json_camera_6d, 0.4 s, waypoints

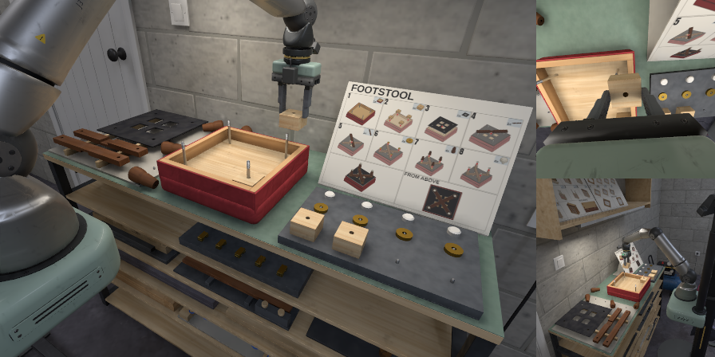R 67 -176 790, -2 86 51, 87 26 -42, 55. Base. Camera 457, 2 -86 -51
{"arm": {"position": [0.067, -0.176, 0.790], "rotation": [0.492, -0.433, 0.755, 0.870, 0.262, -0.417], "gripper": 0.055}, "base": [0.000, 0.000, 0.000]}

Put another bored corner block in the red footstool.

{"arm": {"position": [0.054, -0.174, 0.818], "rotation": [0.491, -0.432, 0.757, 0.871, 0.264, -0.415], "gripper": 0.045}, "base": [0.000, 0.001, 0.000]}
